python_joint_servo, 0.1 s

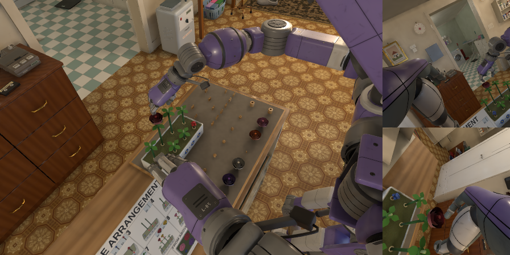R joints 104 16 -83 73 70 -54 -15, 633 43 271, 37 -17 -92, 38 92 -1, 31, tips 15 14 124, 17 77 126, 7 44 74, -10 40 66. L joints 104 116 -51 124 125 -52 -6, 343 350 502, 40 -27 -88, -83 29 -47, 96, tips 15 12 123, 21 -106 124, 4 -106 125, -13 -107 122. Torso joints 486. Base. Camera 223 503 909, 33 -52 -78, -88 -46 -7
right.servo_j([1.824, 0.276, -1.447, 1.267, 1.223, -0.949, -0.263])
right.gripper.move(0.031)
right.move_thumb(0.015, 0.014, 0.124)
right.move_index(0.017, 0.077, 0.126)
right.move_middle(0.007, 0.044, 0.074)
right.move_ring(-0.010, 0.040, 0.066)
left.servo_j([1.808, 2.019, -0.898, 2.167, 2.184, -0.903, -0.103])
left.gripper.move(0.096)
left.move_thumb(0.015, 0.012, 0.123)
left.move_index(0.021, -0.106, 0.124)
left.move_middle(0.004, -0.106, 0.125)
left.move_ring(-0.013, -0.107, 0.122)
torso.move(0.486)
base.move(0.000, 0.000, 0.000)

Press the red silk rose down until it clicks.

right.servo_j([1.826, 0.275, -1.445, 1.264, 1.228, -0.953, -0.267])
right.move_thumb(0.015, 0.015, 0.124)
right.move_index(0.015, 0.078, 0.126)
right.move_middle(0.007, 0.044, 0.073)
left.servo_j([1.808, 2.019, -0.900, 2.167, 2.184, -0.903, -0.103])
